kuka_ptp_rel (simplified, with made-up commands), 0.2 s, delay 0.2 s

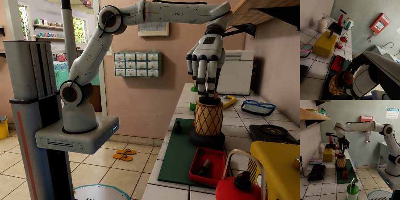R joints -5 27 68 -78 124 69, 645 -82 200, 1 0 -100, -33 -94 0, 44, tips 22 34 177, 34 99 178, 9 99 178, -14 61 79, -31 60 73. Torso joints 446. Base. Camera 600 -743 342, -24 93 -27, 97 24 -1

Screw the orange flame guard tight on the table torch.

GRIP(48.8)
SET_ring({ring_x 0.2, ring_y -3.4, ring_z 4.3})
SET_little({little_x 0.0, little_y -1.9, little_z 3.5})
